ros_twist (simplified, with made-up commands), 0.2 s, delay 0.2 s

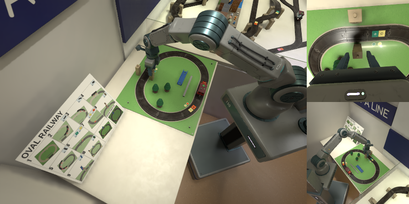R 463 -441 886, -1 1 -100, -61 -79 0, 52. Base. Camera 652 192 1617, -16 -48 -86, -96 28 2

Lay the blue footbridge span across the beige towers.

twist: {linear: {x: -0.157, y: 0.039, z: 0.037}, angular: {x: -0.01, y: -0.01, z: 1.21}}
gripper: {position: 0.052}
cmd_vel: {linear: {x: 0.000, y: 0.000}, angular: {z: 0.00}}
